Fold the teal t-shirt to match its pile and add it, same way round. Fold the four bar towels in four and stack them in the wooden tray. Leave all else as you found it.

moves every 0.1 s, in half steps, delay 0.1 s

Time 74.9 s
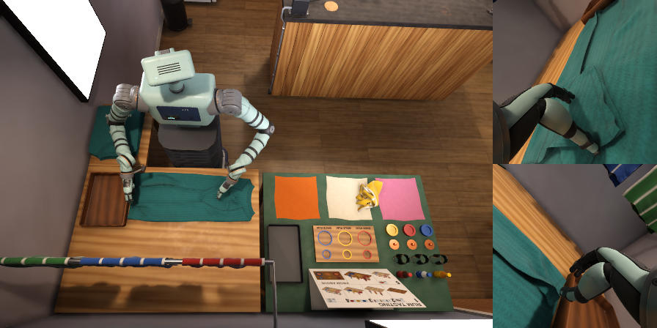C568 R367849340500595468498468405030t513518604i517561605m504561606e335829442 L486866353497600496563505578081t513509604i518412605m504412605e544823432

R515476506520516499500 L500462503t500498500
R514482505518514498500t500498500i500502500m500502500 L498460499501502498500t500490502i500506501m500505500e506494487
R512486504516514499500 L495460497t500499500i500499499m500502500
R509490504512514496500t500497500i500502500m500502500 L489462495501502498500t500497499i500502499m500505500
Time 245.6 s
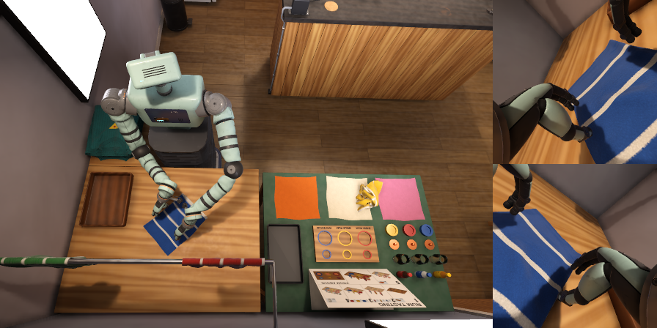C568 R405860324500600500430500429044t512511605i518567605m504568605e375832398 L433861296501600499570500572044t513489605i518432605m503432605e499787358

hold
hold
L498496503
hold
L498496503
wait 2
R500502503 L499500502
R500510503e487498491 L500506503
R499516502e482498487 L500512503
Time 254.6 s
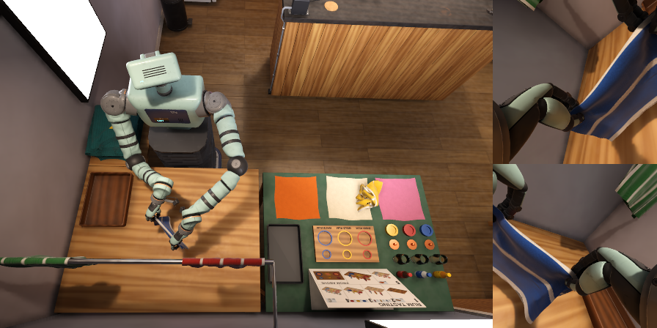C568 R409823308500598481430486430001t513534603i517548605m503548604e376818377 L437823279500598480570514570001t514464602i519451605m503450604e504768355

hold
hold
hold
R498498503
hold
R498498503
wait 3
B499500495
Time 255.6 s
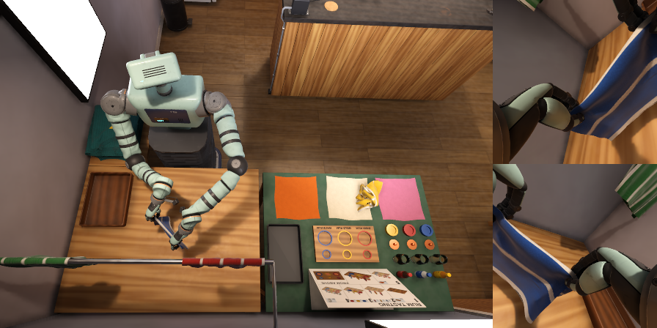C568 R408823308500598480430486430001t514534603i517548605m503548604e375818377 L437823279500598480570514570001t514464602i519451605m503450604e504768355

B495502481
B490504463
B487505450
B485505445
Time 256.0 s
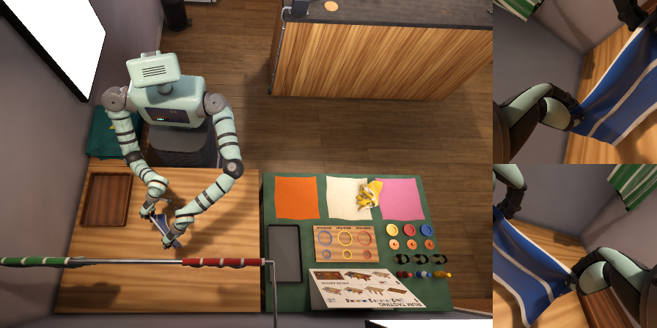C568 R397823313498598481423486438001t514534603i517548605m503548604e371818386 L422823282498598480577514562001t514464602i519451605m503450604e497768351

B486505448
B489504460
B494502478
B499500490
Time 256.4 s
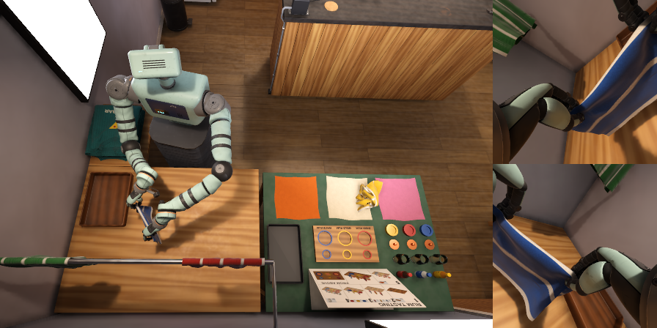C568 R384823323496598480416486447001t513534603i517548605m503548604e367818396 L405823288496598480584514553001t514464602i519451605m503450604e488768348

B500500488
B499500476
B498500463
B497500452
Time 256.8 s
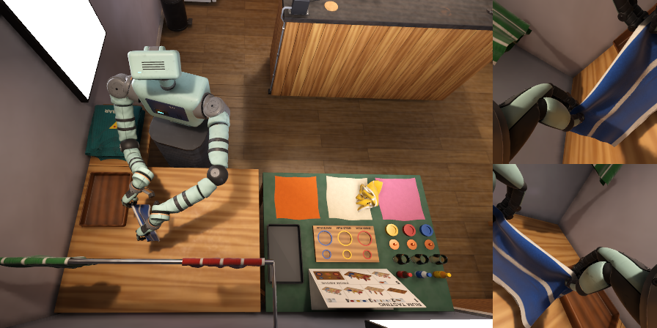C568 R377824324495598481413486452001t513534603i517548605m503548604e364818400 L396824289494598481587514548001t514464602i519451605m503450604e483768345

B497500442
B497500435
B496500429
B496500426
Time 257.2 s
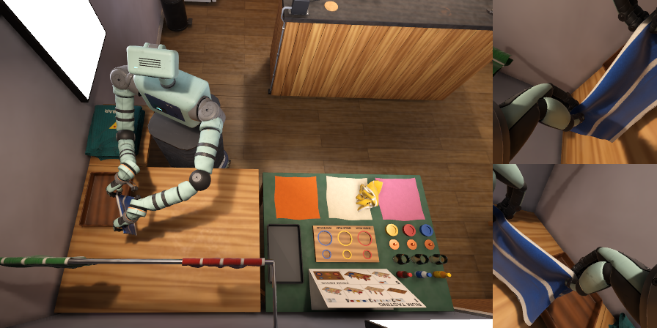C568 R352823340491598483405486472001t513534603i517548605m503548604e356818417 L364823301491598483595514529001t514464602i519451605m503450604e459768337

B496500425
B496500426
B496500430
B496500436
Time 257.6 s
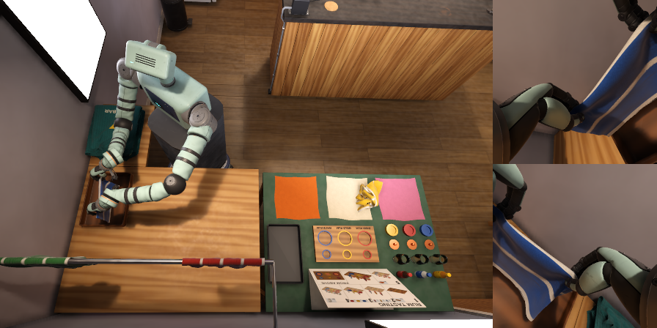C568 R333823358488598485401486491001t513534603i517548605m503548604e352818431 L336823318487598485599514509001t514464602i519451605m503450604e440768334

B497500444
B497500452
B498500463
B499500476
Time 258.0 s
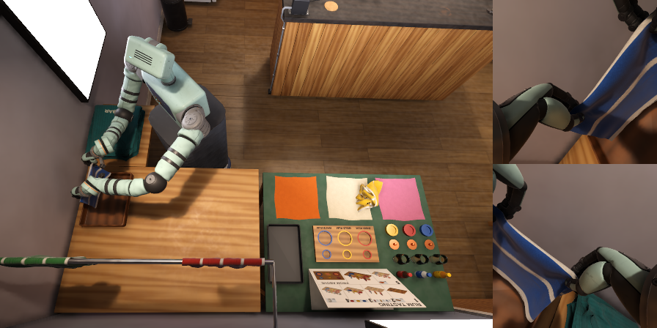C568 R320823376486598487401487507001t513534603i517548605m503548604e351818445 L317823336485598487599514493001t514464602i519451605m503450604e420768335

B499500489
hold
hold
hold
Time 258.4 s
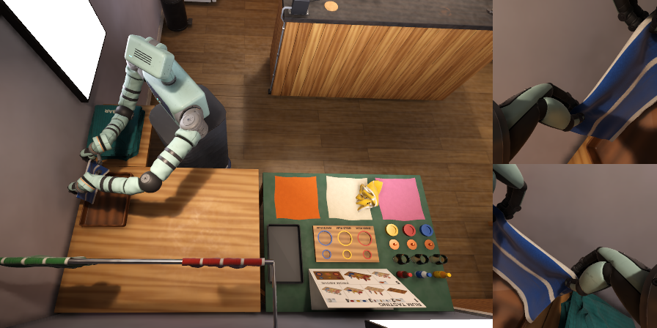C568 R318823380485598487401486511001t513534603i517548605m503548604e351818449 L313823339485598487598514490001t514464602i519451605m503450604e415768336

hold
hold
hold
hold
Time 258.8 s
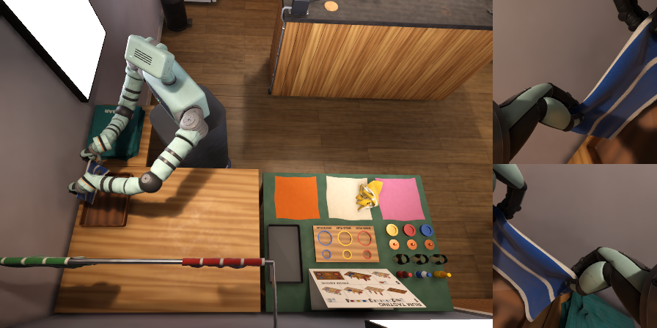C568 R318823379485598487401486510001t513534603i517548605m503548604e351818449 L314823339485598487598514490001t514464602i519451605m503450604e415768336

hold
hold
hold
hold
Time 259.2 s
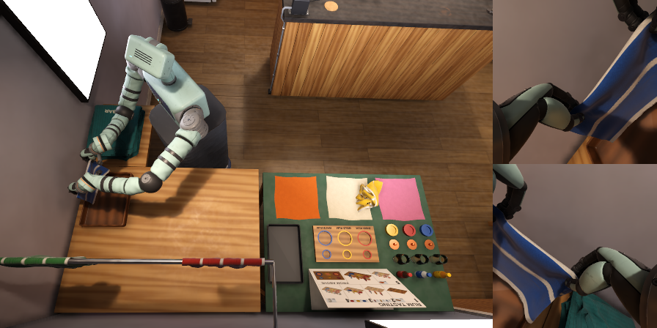C568 R318823379485598487401486510001t513534603i517548605m503548604e351818449 L314823339485598487598514490001t514464602i519451605m503450604e415768336

hold
hold
hold
hold
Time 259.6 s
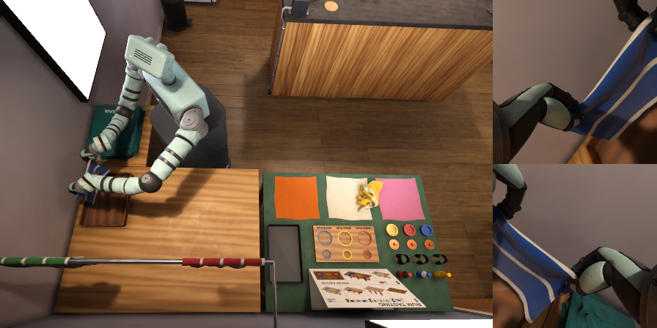C568 R318823379485598487401486510001t513534603i517548605m503548604e351818449 L314823339485598487598514490001t514464602i519451605m503450604e415768336

hold
hold
hold
hold
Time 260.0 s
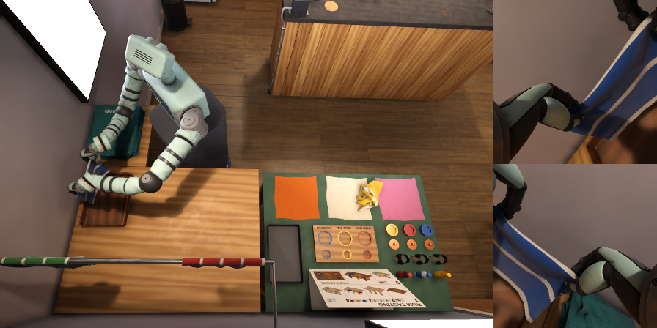C568 R318823379485598487401486510001t513534603i517548605m503548604e351818449 L314823339485598487598514490001t514464602i519451605m503450604e415768336

hold
R496500495500498503500 L498500496500498503500
R491502489501498506500 L495502489501498506500
R483506483501498508500 L491506481501496508500
R479508475502496511500 L487510474502494511500
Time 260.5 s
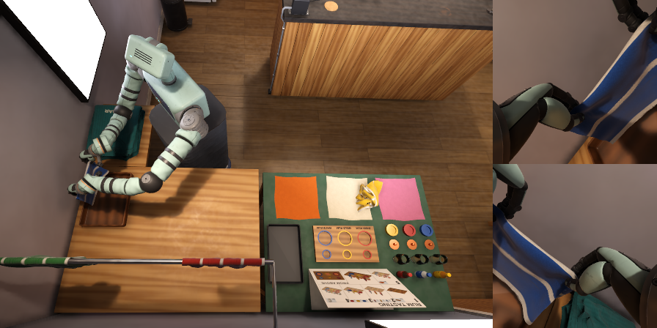C568 R316825377482598488402483509001t513534603i517548605m503548604e348816449 L312824336481597488598518492001t514464602i519451605m503450604e415770336

R477508474502494514500 L485510472501496513500
R477510474502494514500 L487510474501496513500
R477510474501494513500 L487510474502494514500
R478508472501494513500e474466489 L487510474502494514500
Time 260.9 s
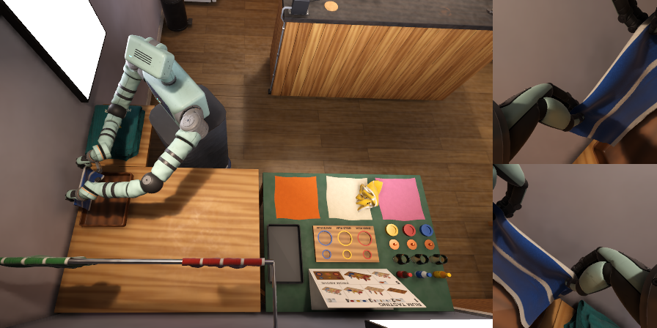C568 R311827371473596489404474505001t513534603i517548605m503548604e344812447 L309827330474596489596526495001t514464602i519451605m503450604e414774337

R477508474501494513500 L487510474501494513500
R476508475502494511500 L487508474501494513500
R482506480500494510500 L488506482502496511500
R488502486500496507500 L492504487501498508500
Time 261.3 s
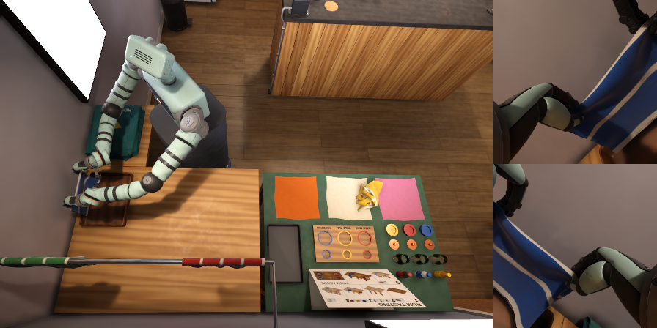C568 R305830365465593490406465501001t514534603i517548605m503548604e340805444 L305830324465593489594535500001t514464602i519451605m503450604e413779339

R495500494 L499502494
L502496501
hold
hold
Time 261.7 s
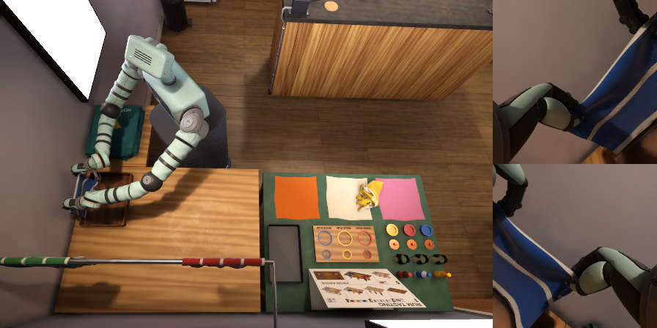C568 R304830363463592489407463499001t514534603i517548605m503548604e339803443 L304830322463592490593537500001t514464602i519451605m503450604e412782341

hold
hold
L504496505
L505494506
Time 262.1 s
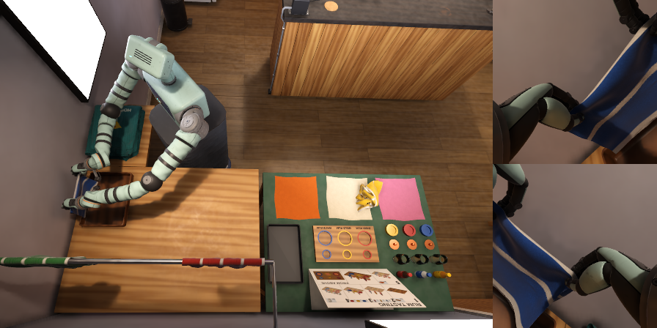C568 R304830363463592489407463499001t514534603i517548605m503548604e339803443 L304830322463592490593537500001t514464602i519451605m503450604e412782341

hold
hold
hold
hold
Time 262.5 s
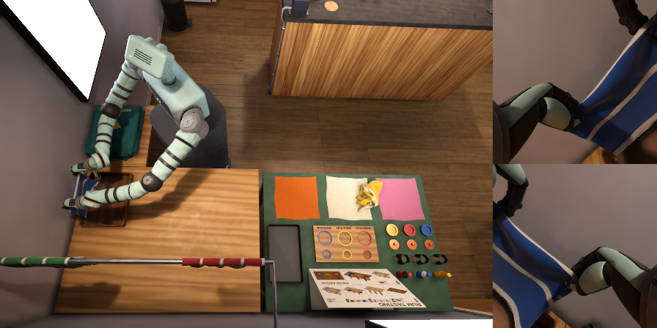C568 R304830363463592489407463499001t513534603i517548605m503548604e339803443 L304830322463592489593537500001t514464602i519451605m503450604e412781340

hold
hold
hold
hold
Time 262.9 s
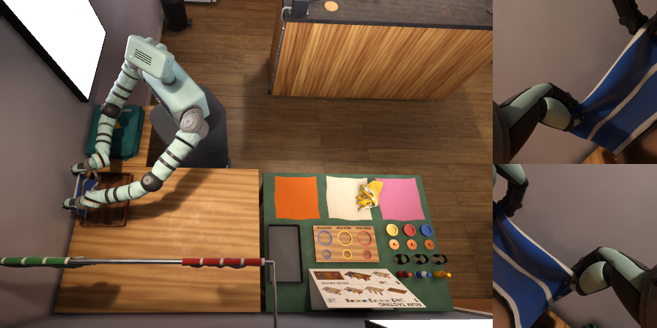C568 R304830363463592489407463499001t513534603i517548605m503548604e339803443 L304830322463592490593537500001t514464602i519451605m503450604e412781340

R500506503500500503500 L502506504
R498516503 L501516506
R498524503 L499524504500498503500
R498532503499500502500 L499530504
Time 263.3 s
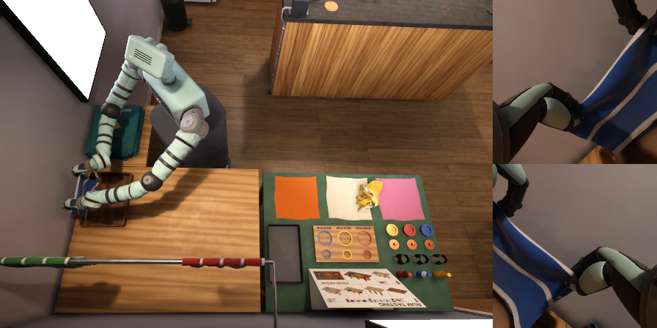C568 R303833363462592489408462499001t513534603i517548605m503548604e340804443 L304833323463592490593538500001t514464602i519451605m503450604e411783342

R500532503 L501530506498500503500
R502528504500500503500 L504528505498500503500
R502520504500500503500 L505522503500500503500
R505516503 L508514503500500503500
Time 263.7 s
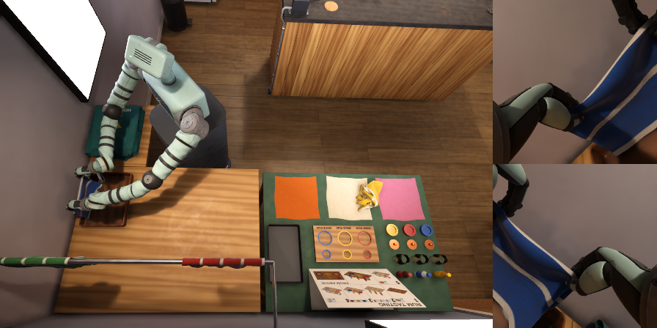C568 R303840363460591490408460499001t514534603i517548605m503548604e341805443 L303841322461591489592540501001t514464602i519451605m503450604e410789345

R513512502499500502500 L515508506
R523508502 L527506504
R535506503e511506495 L537506504
R539506503 L541504505e533484467
